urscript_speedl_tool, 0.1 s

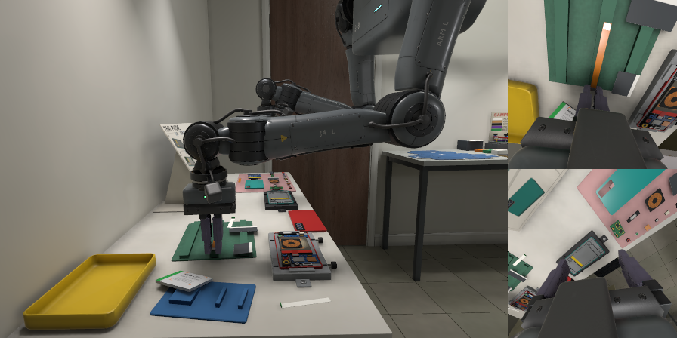R 46 110 1026, 0 100 1, 50 -1 87, 94. L -86 244 546, 1 100 2, 100 -1 4, 10. Base. Camera 273, 0 17 99, 100 3 0

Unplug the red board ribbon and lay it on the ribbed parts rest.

speedl(in_tool([0.000, 0.000, 0.000, 0.00, 0.00, 0.00]), a=5) # right
rq_move(0) # right
speedl(in_tool([0.002, 0.003, 0.022, -0.04, -0.01, 0.00]), a=5) # left
rq_move(212) # left
set_base([0.000, 0.000, 0.00])
